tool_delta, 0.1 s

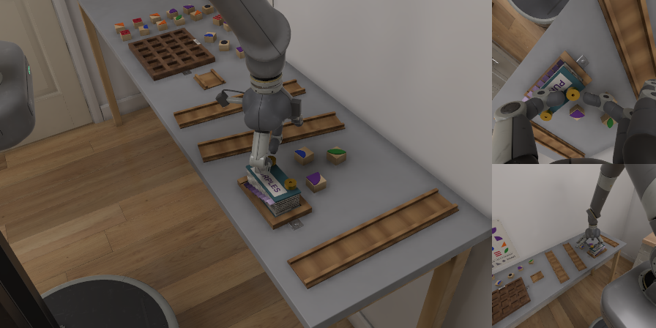R 7 651 761, 0 100 0, 32 0 95, 30, tips 0 -28 158, 30 123 159, 0 25 160, -30 124 157. Camera 723, -4 66 75, 100 7 0

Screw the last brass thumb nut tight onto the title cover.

R500500500500500499495t500504500i500502498m500497500r500499501
